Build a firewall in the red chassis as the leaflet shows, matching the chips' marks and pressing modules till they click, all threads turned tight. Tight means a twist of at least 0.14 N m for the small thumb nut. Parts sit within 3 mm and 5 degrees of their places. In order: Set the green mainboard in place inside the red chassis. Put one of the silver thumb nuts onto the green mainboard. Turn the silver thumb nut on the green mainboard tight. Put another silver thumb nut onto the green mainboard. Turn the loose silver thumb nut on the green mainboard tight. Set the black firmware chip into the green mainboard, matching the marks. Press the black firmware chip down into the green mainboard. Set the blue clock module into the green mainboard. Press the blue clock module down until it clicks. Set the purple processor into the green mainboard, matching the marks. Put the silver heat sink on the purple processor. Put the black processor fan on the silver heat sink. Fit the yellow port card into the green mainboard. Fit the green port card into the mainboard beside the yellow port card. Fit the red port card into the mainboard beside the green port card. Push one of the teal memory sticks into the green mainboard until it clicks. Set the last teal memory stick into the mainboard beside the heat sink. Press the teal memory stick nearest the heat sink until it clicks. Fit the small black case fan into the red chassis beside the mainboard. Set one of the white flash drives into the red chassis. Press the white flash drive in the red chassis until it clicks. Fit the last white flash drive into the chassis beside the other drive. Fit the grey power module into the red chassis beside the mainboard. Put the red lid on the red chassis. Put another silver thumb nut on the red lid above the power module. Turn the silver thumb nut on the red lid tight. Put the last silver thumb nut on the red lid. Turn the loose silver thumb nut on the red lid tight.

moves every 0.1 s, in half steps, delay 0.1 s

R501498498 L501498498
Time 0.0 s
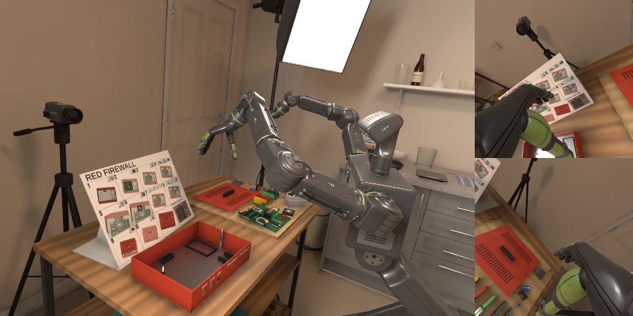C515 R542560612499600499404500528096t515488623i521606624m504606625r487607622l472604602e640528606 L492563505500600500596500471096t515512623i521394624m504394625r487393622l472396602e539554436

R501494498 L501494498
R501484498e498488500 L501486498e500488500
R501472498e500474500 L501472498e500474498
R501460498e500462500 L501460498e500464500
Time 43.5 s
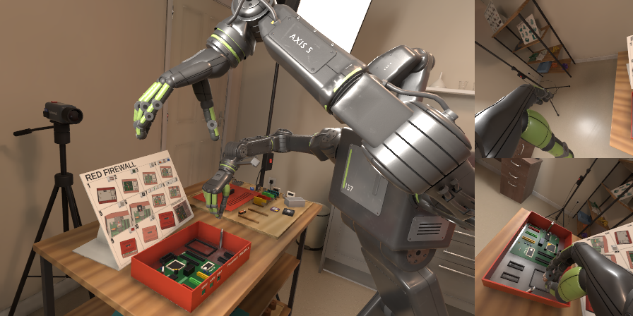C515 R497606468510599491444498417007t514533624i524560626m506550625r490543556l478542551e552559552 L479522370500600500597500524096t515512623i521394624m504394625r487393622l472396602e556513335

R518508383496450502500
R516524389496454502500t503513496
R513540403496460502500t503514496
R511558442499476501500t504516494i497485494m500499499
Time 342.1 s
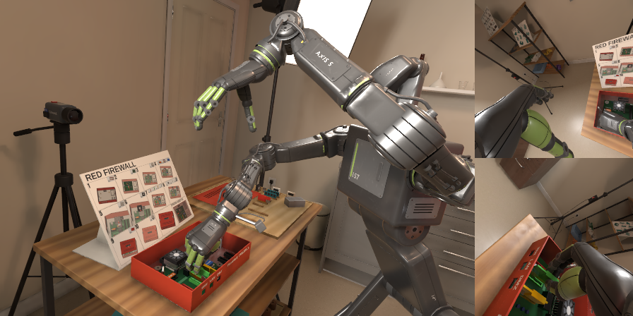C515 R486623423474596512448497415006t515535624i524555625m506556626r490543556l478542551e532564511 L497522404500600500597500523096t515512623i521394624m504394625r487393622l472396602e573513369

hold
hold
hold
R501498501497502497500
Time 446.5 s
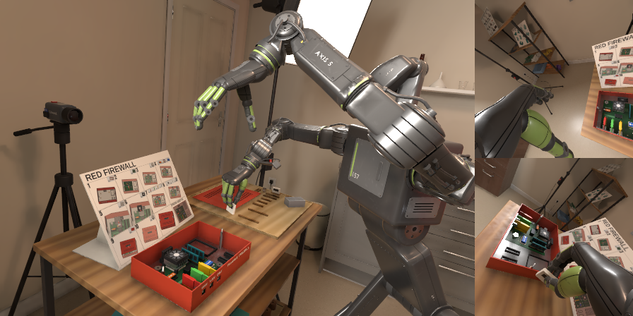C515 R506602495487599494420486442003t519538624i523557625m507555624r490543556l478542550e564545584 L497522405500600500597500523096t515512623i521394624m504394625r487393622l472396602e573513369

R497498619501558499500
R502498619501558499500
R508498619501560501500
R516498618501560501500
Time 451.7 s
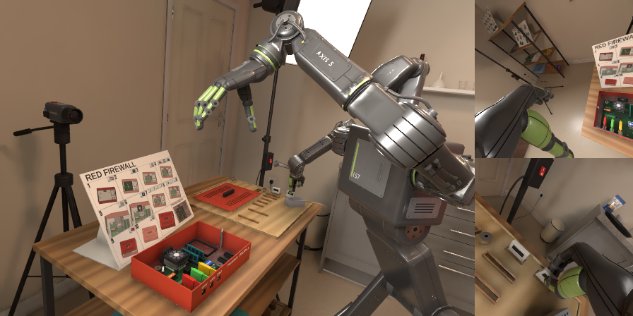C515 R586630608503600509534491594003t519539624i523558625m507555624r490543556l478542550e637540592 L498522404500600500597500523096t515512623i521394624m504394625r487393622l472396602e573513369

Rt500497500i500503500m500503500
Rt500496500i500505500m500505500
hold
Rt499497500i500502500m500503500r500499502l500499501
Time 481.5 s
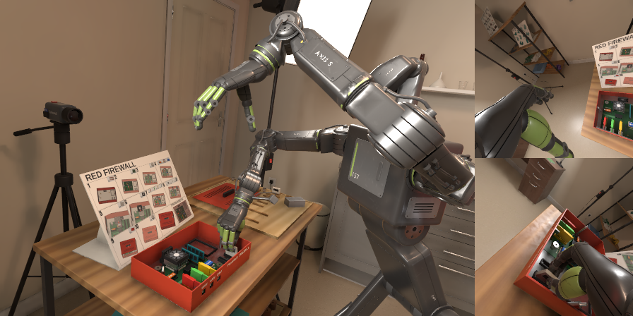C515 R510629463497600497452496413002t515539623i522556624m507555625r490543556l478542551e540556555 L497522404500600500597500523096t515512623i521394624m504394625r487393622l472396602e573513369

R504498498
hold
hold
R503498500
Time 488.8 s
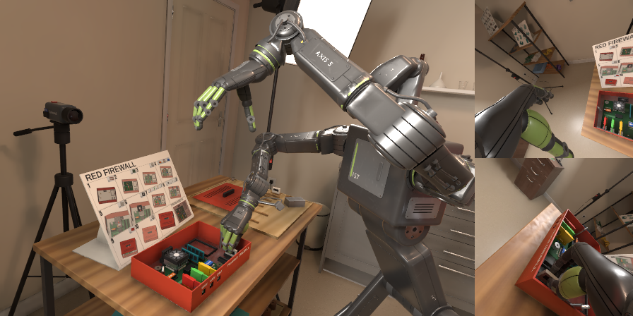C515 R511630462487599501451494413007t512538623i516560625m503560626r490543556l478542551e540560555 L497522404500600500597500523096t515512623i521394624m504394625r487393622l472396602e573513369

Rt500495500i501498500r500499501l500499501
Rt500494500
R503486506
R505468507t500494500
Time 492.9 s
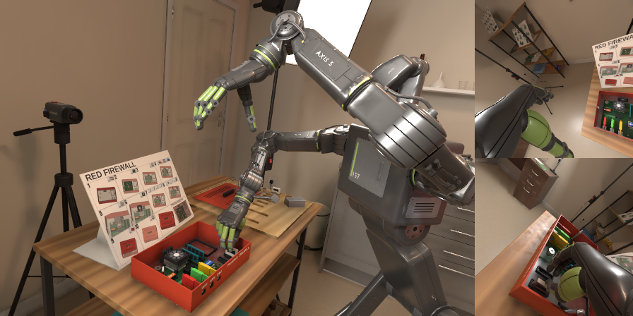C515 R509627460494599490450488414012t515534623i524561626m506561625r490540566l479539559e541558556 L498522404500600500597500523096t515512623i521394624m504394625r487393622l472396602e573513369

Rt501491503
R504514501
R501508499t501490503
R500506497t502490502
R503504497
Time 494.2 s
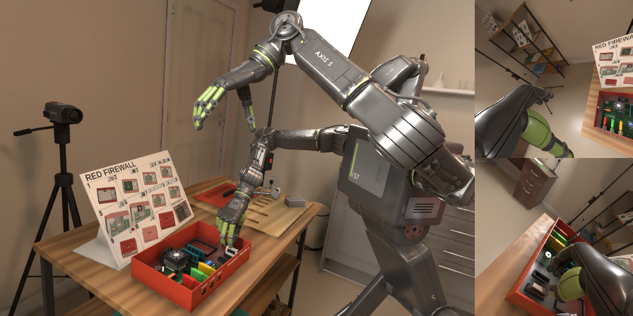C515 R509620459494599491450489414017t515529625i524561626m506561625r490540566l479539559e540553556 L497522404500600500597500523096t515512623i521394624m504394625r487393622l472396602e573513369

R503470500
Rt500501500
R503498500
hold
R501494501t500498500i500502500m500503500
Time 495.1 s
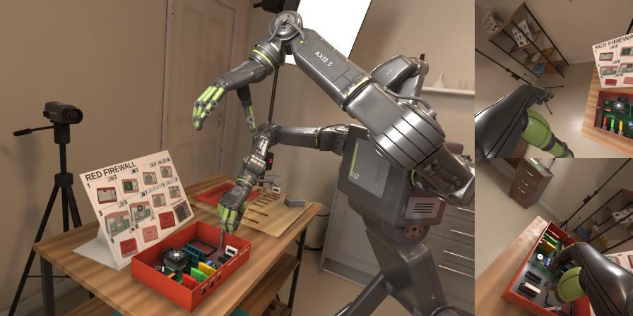C515 R509610465493599491442489419018t515530624i524563626m506564625r490540566l479539559e543549562 L497522404500600500597500523096t515512623i521394624m504394625r487393622l472396602e573513369

R509480603503548497500
R510490613503554497500
R511494616501558499500e564490564
R512498617503560497500
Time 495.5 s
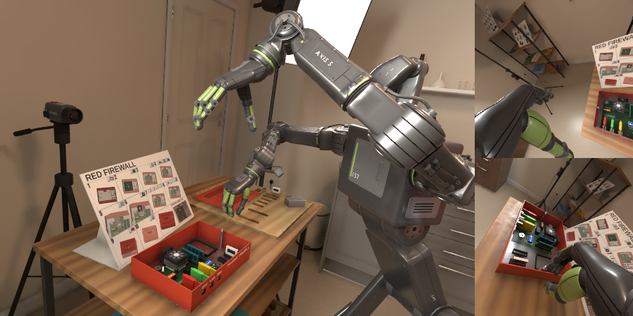C515 R511608489492600495415491448019t515530624i524563626m506564625r490540566l479539559e557548578 L497522405500600500597500523096t515512623i521394624m504394625r487393622l472396602e573513369

R515498617503560497500
R518500617503562497500
R521500617503564497500
R525500615501564496500
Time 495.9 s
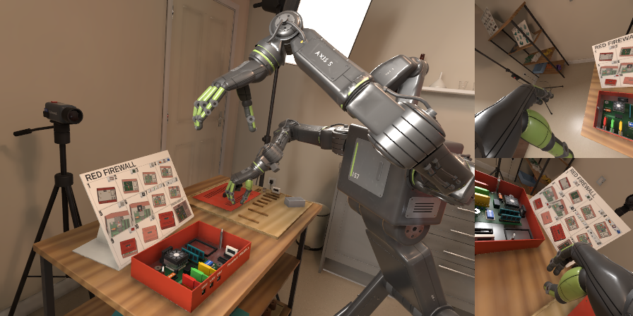C515 R514608515493600499401493492019t515530624i524563626m506564625r490540566l479539559e571546588 L497522405500600500597500523096t515512623i521394624m504394625r487393622l472396602e573513369

R530500615500566497500
R533498615500566497500
R536498612501566496500
R539498612501568496500
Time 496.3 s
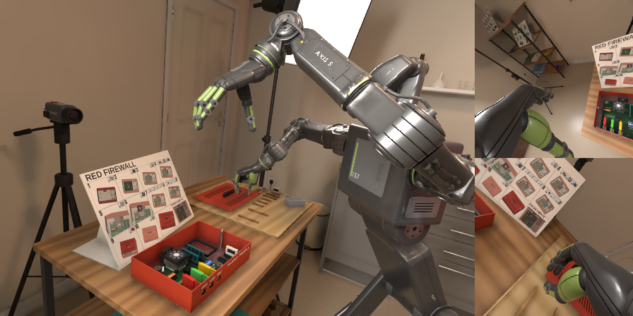C515 R521608540495600501409495540019t515530624i524563626m506564625r490540566l479539559e586543594 L497522405500600500597500523096t515512623i521394624m504394625r487393622l472396602e573513369

R544500609500568497500
R550500608500568497500e559488513
R554500607500568497500e560492512
R555498605500566497500e558494507
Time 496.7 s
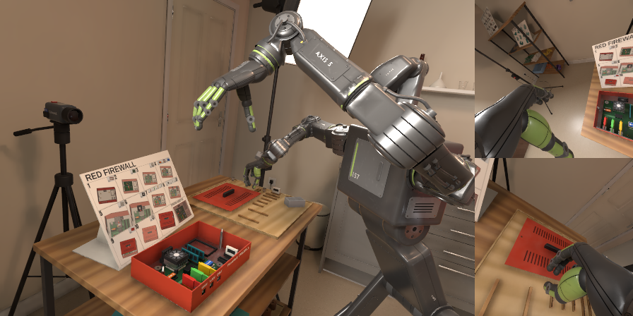C515 R531608564497600501440497580019t515530624i524563626m506564625r490540566l479539559e599540597 L497522404500600500597500523096t515512623i521394624m504394625r487393622l472396602e573514369

R560498604500566497500
R564498602499566499500
R566498599499564499500
R569498596499564499500
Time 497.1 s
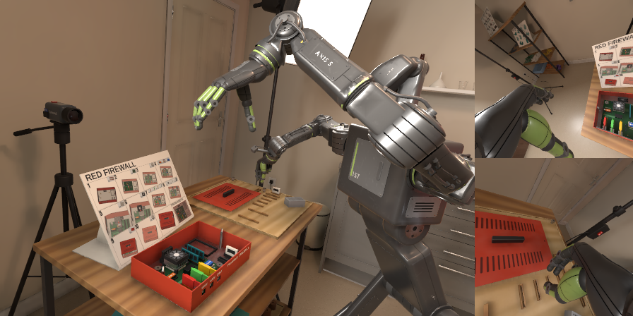C515 R544608587499600500485499599019t515530624i524563626m506564625r490540566l479539559e613538597 L497522405500600500597500523096t515512623i521394624m504394625r487393622l472396602e573513369

R571498595499562499500
R572502593499560499500e552502494
R570516589497556500500
R566532582499552501500
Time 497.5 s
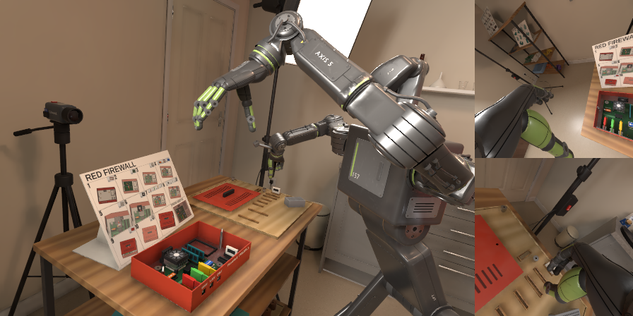C515 R559610607499600498530502595019t515530624i524563626m506564625r490540566l479539559e624537596 L497522404500600500597500523096t515512623i521394624m504394625r487393622l472396602e573514369

R554544566500540500500
R540552545500528500500
R522550526500516500500
R512542511501508499500
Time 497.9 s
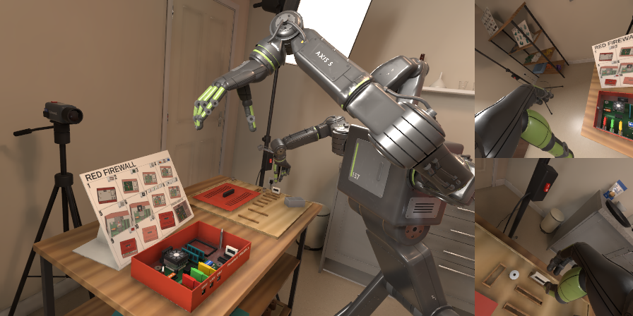C515 R568621618498600498551503586019t515530624i524563626m506564625r490540566l479539559e624538596 L497522405500600500597500523096t515512623i521394624m504394625r487393622l472396602e573514369

R506524503
hold
hold
hold
hold
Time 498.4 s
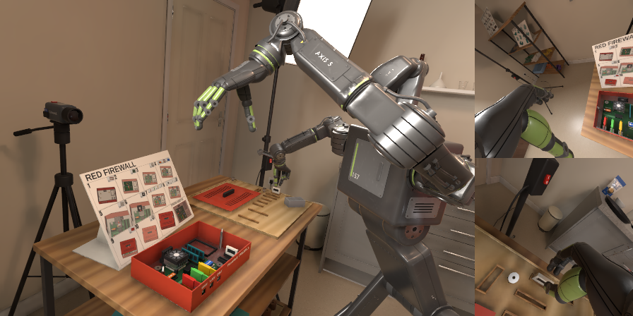C515 R568625619499600498552502585019t515530624i524563626m506564625r490540566l479539559e622538596 L497522404500600500597500523096t515512623i521394624m504394625r487393622l472396602e573514369

hold
R500498497
hold
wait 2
R501508499500500503500
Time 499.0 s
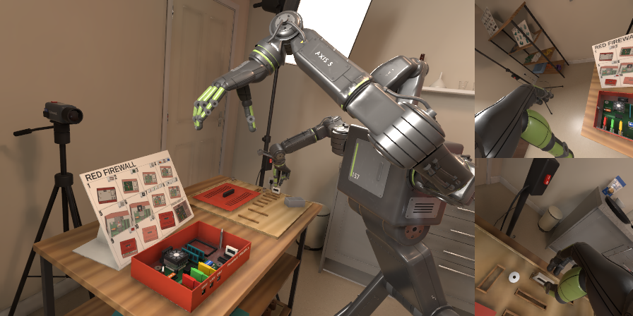C515 R568625619499600498552502585019t515530624i524563626m506564625r490540566l479539559e622538596 L497522404500600500597500523096t515512623i521394624m504394625r487393622l472396602e573514369

R501520499
R501524499
R501518499
R501510499
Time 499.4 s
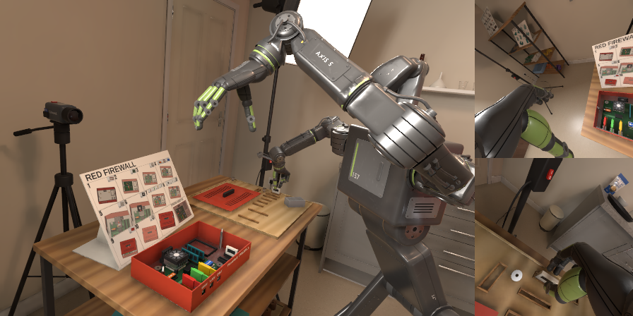C515 R568630619498600498552503585019t515530624i524563626m506564625r490540566l479539559e620539596 L497522405500600500597500523096t515512623i521394624m504394625r487393622l472396602e573514369

hold
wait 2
Rt500506500i500494500m500496500
hold
Ri500494500m500496500
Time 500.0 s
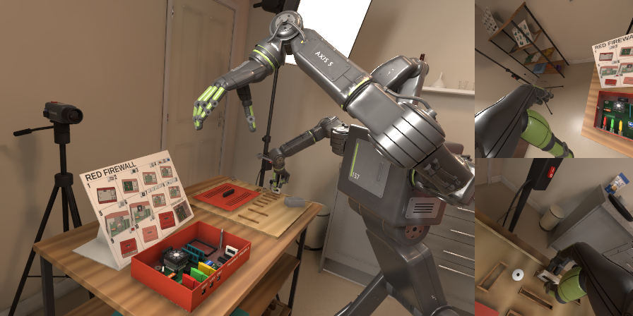C515 R568630619498600498552503585014t515532625i524561626m506562625r490540566l479539559e619539596 L497522404500600500597500523096t515512623i521394624m504394625r487393622l472396602e573514369

Rt500504500i500496500m500496500
Rt500501500i500499500m500498500
Rt501514495i498492497m500495497r500500499l500501499
Rt503526488i497486494m500490494r500500497l501501498
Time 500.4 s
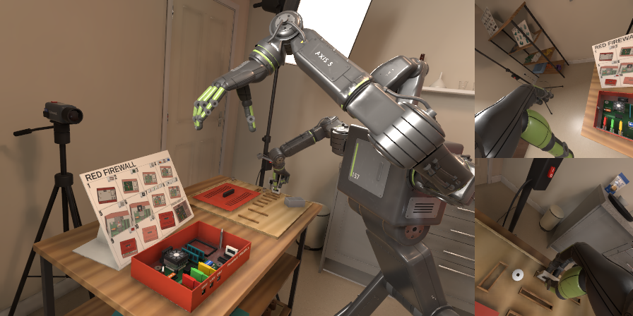C515 R568630619498600498552502585007t515536625i524557626m506558625r490540566l479539559e619539596 L497522404500600500597500523096t515512623i521394624m504394625r487393622l472396602e573514369

Rt503527487i497486493m499489494l501501497
R501496499t503524489i497486494r500500497
R501492499t502522490m499490496r500500497l501500498
R501488499l500500498
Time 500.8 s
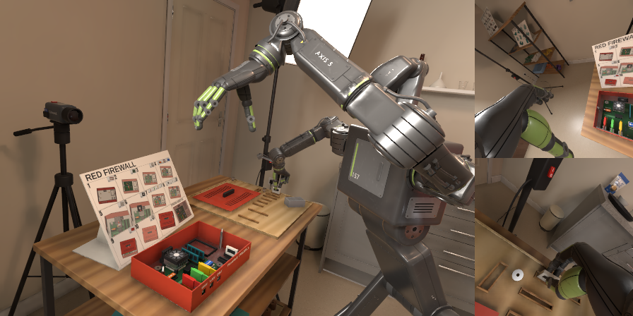C515 R568630619498600498552502585002t515539623i523556625m505557624r490540562l479540556e619539596 L497522405500600500597500523096t515512623i521394624m504394625r487393622l472396602e573514369

R503484497r500500497l500500498
R503476497t503521491l500500498e515502498
R501466499t503519492i498487495m500491496r500501497l500501498e520504496
R503460500t502518493i498488495m500492496l500501498
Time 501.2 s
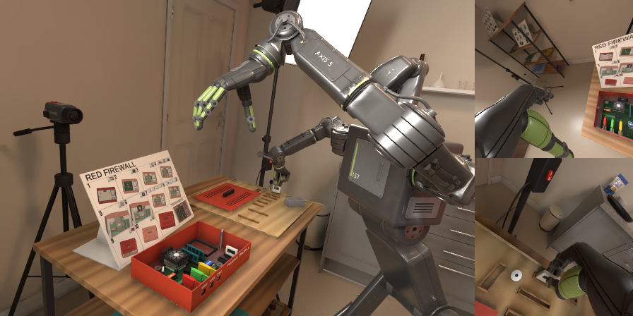C515 R568626619498600498552503585003t515539623i523556625m506557624r490540559l479540554e623539596 L497522404500600500597500523096t515512623i521394624m504394625r487393622l472396602e573514369

R503458500t502517493r500501498l500501498
R501466499t502516494i498489496m499493497r500501498
Rt502516494i498490496l500501499
R501496499t502515494r500501499l500501499
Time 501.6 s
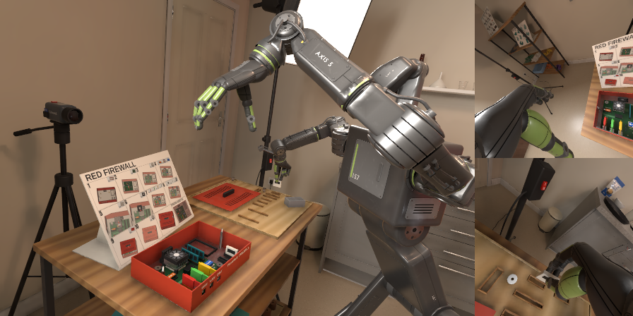C515 R568619619498600498552503585003t515538624i524556625m507557624r490541557l478541552e625538595 L498522404500600500597500523096t515512623i521394624m504394625r487393622l472396602e573514369

Rr499501499
Ri498491497
R501484496500498500500t502516494r500501499
R497462492500496500500t502518493i498490496
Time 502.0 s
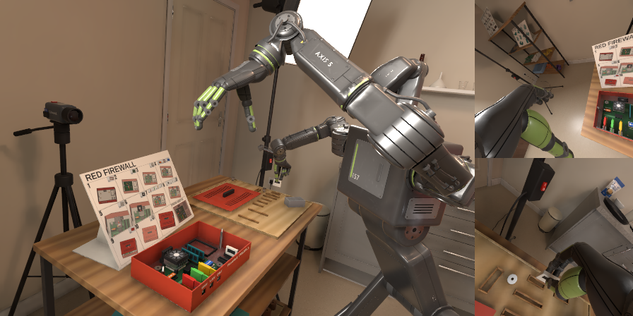C515 R568618619498600498552503586003t515538624i524556625m506557624r490542556l478542551e626538595 L497522405500600500597500523096t515512623i521394624m504394625r487393622l472396602e573514369

R486442479500488500500r500501500
R470434456500476500500t502517494
R452442434500464500500
R438458416500452500500
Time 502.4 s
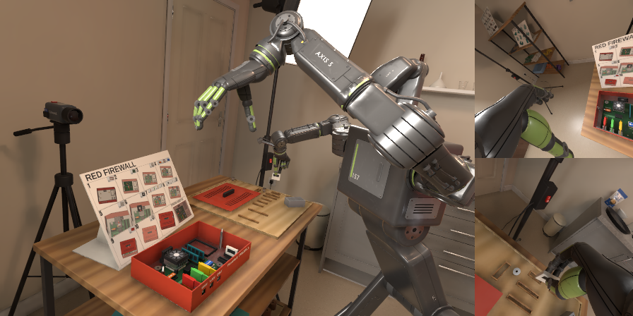C515 R561606610498600498537503593003t515538624i525555625m506557624r490543556l478542551e626536595 L498522404500600500597500523096t515512623i521394624m504394625r487393622l472396602e573514369

R429476405501444501500e459506509
R428488401501440501500t503515494i497491497e451512509
R429496400500438500500i497492497m499494497e445508509
R433500398500438500500t502514495e438510505
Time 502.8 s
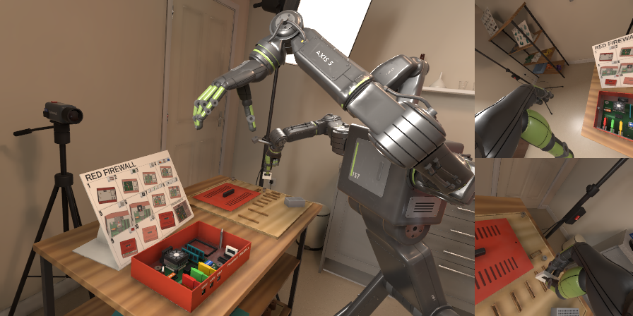C515 R546603589500600498493501600003t515538624i524556626m506557624r490543556l478542551e616537597 L497522404500600500597500523096t515512623i521394624m504394625r487393622l472396602e573513369

R435498397500436500500e436510504
R439498395500434500500t502515495i498490496m500494497
R442496392500434503500
R446496390500436503500
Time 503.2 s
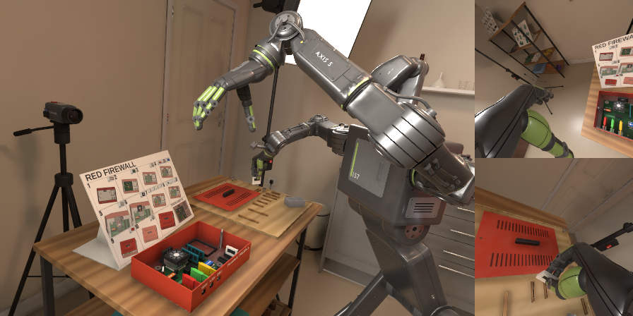C515 R532603567500600499447501585003t515538624i523556625m506557624r490543556l478542551e601540597 L497522404500600500597500523096t515512623i521394624m504394625r487393622l472396602e573513369

R447498389499434501500
R451498387499434501500
R457498384499434501500
R461496383499434501500t502514495i499491497
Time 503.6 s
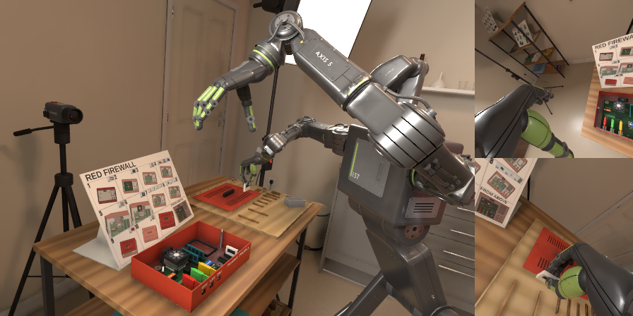C515 R520603542500600499413500549003t515538624i523556625m506557624r490543556l478542551e585543594 L497522404500600500597500523096t515512623i521394624m504394625r487393622l472396602e573513369

R465496384499436501500
R468498384499436501500
R472498382499436501500t502513496m500495498e429508465
R475496379500438503500t502512496i498492497
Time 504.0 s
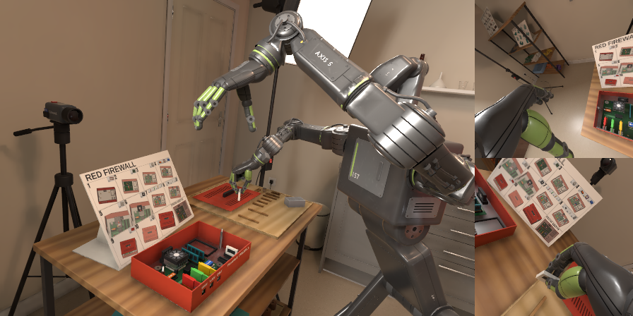C515 R513603516500600499400500502003t515538624i524556626m506557624r490543556l478542551e569546587 L497522404500600500597500523096t515512623i521394624m504394625r487393622l472396602e573513369

R481496379499440501500m500496498
R485498377499440501500t502511496i498493497
R486498379499440501500t502510496
R488496377499442501500i499494497e432500435
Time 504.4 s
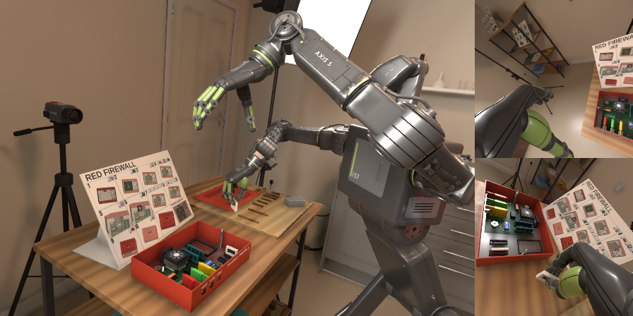C515 R509603490500600499410500457004t515538624i523556625m506557624r490543556l478542551e553548575 L497522404500600500597500523096t515512623i521394624m504394625r487393622l472396602e573513369

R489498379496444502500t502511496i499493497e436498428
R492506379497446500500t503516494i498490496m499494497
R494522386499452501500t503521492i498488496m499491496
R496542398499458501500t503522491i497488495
